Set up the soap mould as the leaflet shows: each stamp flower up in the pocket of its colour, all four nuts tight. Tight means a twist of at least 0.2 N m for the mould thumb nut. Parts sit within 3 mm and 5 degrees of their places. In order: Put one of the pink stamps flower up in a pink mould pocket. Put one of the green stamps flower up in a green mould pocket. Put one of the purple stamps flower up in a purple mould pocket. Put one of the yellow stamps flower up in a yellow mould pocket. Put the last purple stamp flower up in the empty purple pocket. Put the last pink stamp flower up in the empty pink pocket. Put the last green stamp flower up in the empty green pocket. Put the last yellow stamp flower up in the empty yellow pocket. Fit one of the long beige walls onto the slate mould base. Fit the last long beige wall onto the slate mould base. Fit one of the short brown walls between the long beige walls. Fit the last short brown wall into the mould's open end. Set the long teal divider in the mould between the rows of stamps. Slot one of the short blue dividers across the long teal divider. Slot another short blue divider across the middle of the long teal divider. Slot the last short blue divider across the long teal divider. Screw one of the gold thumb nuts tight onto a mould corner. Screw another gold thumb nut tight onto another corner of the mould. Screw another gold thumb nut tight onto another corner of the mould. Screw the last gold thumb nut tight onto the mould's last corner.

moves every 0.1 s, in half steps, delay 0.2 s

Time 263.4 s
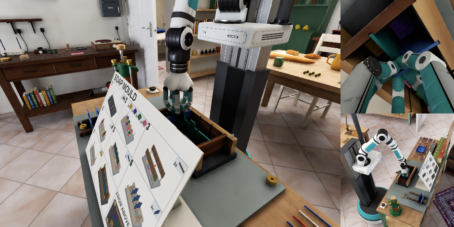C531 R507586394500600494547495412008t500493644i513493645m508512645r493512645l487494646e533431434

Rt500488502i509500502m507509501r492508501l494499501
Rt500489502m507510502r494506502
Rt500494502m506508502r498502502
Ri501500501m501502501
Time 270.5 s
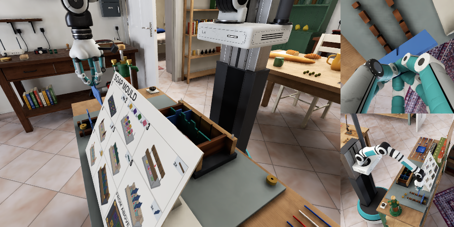C531 R432555402500600499420499440003t500496644i510495643m506510645r495510645l490495644e508442449

R574444484500464500500
R580456482499462498500
R581468481499460498500
R584478482499460498500
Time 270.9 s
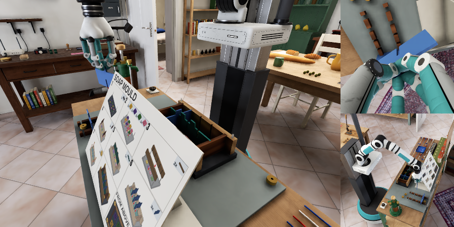C531 R449542398500600498442499419002t500496644i510495643m506510645r495510645l490495644e520429450

R586488481499460498500
R586492481499460498500
R586498481499458498500
R586502481498460501500
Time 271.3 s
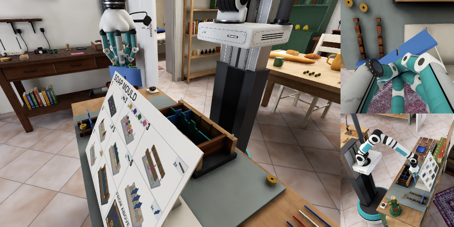C531 R468540393501600498470499405002t500496644i510495643m506510645r495510645l490495644e530421451

R586506481498460501500
R584510482497460499500m480467464r518466465
R583516480497460499500
R584522482497460499500
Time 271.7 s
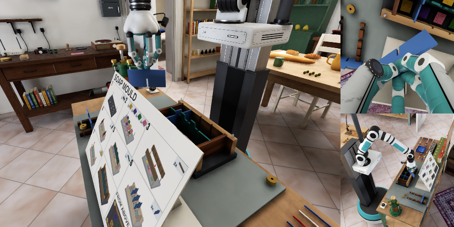C531 R485541389501600497496498400002t500496644i510495643m506510645r495510645l490495644e539417451

R582526483498460501500
R580534484498462501500
R576544484499462498500
R568556485499464498500
